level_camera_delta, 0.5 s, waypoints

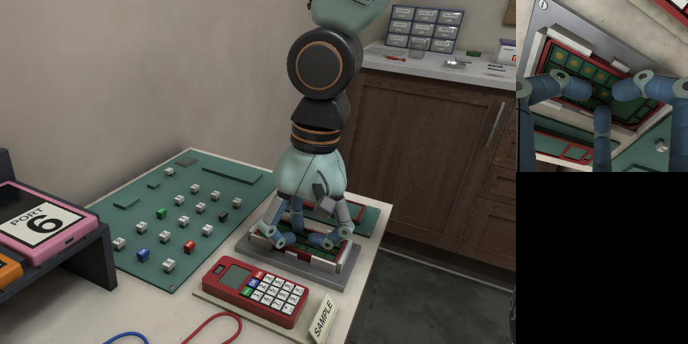R 80 331 430, 0 100 0, -89 0 45, 22, tips 0 -19 129, 16 10 129, -16 10 129. Base. Camera 345, 3 46 89, 100 -6 0

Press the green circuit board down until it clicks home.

R494492504500500499501t500500503i500500503m500499503 B500500500
